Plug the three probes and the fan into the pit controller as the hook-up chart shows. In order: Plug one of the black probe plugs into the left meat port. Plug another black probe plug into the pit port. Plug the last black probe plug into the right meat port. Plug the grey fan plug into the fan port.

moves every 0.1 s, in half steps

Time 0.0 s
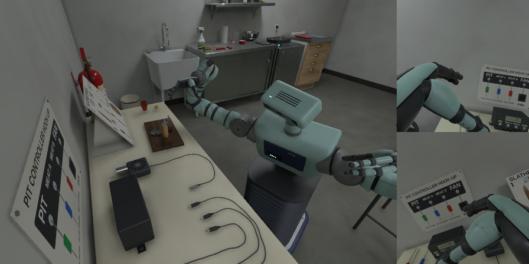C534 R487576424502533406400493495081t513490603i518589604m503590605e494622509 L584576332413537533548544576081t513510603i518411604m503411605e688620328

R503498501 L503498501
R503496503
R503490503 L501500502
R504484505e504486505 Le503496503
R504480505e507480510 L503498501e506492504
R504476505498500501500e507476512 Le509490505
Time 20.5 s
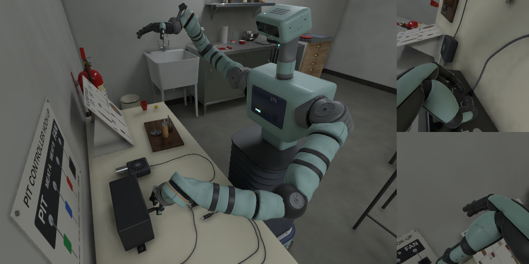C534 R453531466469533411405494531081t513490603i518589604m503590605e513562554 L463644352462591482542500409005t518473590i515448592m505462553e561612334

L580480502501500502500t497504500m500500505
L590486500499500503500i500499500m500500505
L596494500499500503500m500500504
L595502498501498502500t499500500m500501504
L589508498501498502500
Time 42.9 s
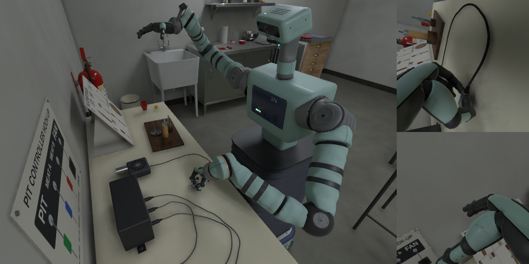C534 R454531466469533411405493531081t513490603i518589604m503590605e513561554 L495654384458588479545500411002t515472590i515452591m506463556e581629333

L474460496t500498499i500503499
L456462495m500499498
L440466493502502499500m500499500
L428474490501502497500t500497499
L422482486501502497500t501496499i501504498
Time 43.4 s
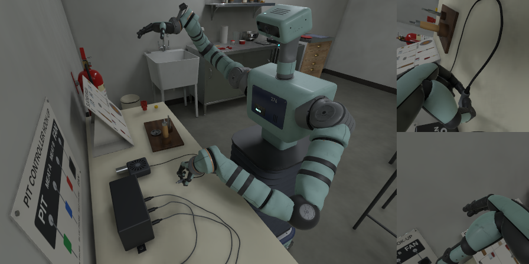C534 R454531466469533411405493531081t513490603i518589604m503590605e513561554 L481646382459589480544500410003t515473590i515452591m506462554e568621334

L424490485502502499500t501495498m500500499
L429496487500502500500t500494498i501505497
L438500488500502500500i501506497
L449504487t500493497i501507496
L458504488
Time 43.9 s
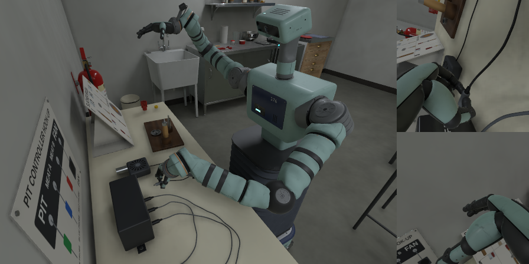C534 R453531466469533411405493531081t513490603i518589604m503590605e513562554 L462646379461590481542500409002t514472590i515452591m506462553e555616342

L465504489t501492497i502508496m500500499
L476506491
L483504492
Lt501493497i500507496
Lt500496499i499504498
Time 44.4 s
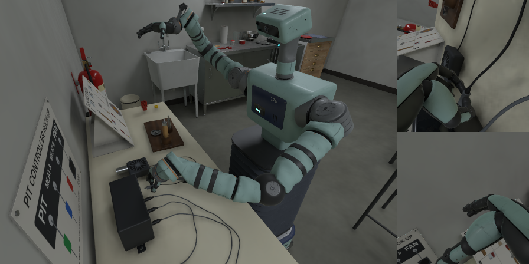C534 R453531466469533411405493531081t513490603i518589604m503590605e513562554 L455647377460590481542500409002t515472590i517452592m506462552e550614346

Lt500497499m500500501
hold
L502498499m500500502
L498498496
L495498493
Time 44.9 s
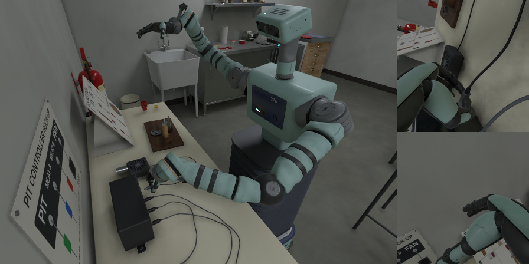C534 R454531466469533411405493531081t513490603i518589604m503590605e513562554 L454648377460590481542500409002t514472591i515452592m506462554e550614347

L492498492
L493496494
L496496495
L498496495
L498498496
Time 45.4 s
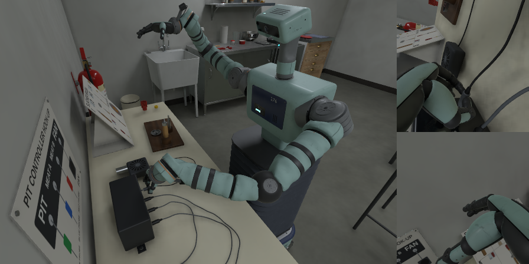C534 R453531466469533411405493531081t513490603i518589604m503590605e513562554 L452648375460590481542500409003t514472591i515452592m506462554e549613348

L497498497
hold
L499496498
hold
L501496497
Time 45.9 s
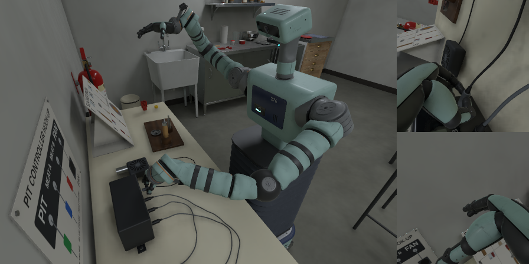C534 R454531466469533411405493531081t513490603i518589604m503590605e513562554 L451648375460590481542500409002t515472590i515452592m506462554e548612349

Lt501495498i501505497
Lt501494498m500500499
Lt501492497i502508496
L501496497t501486493i503513492
L500494496t502480488i504519486
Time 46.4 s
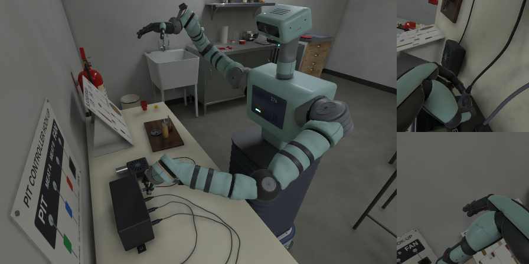C534 R454531466469533411405493531081t513490603i518589604m503590605e513561554 L451648375460590481542500409002t515472590i516453592m506462554e548612349

L498494495t502481489i503517487
L497496493t502479488i504519486
L497496493t502480487
L496494491m500500499
L496494491i504519485
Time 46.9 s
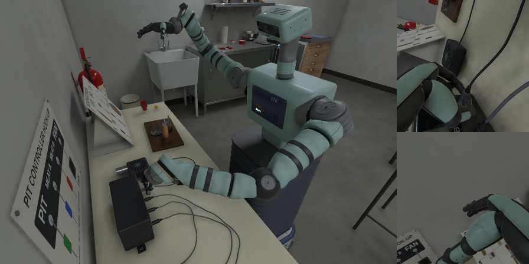C534 R454531467469533411405493531081t513490603i518589604m503590605e513561554 L450647374460590481542500409002t516471591i516452592m506462553e547612349

L494496492
L494498492
L493496490
L493496488
L493498490
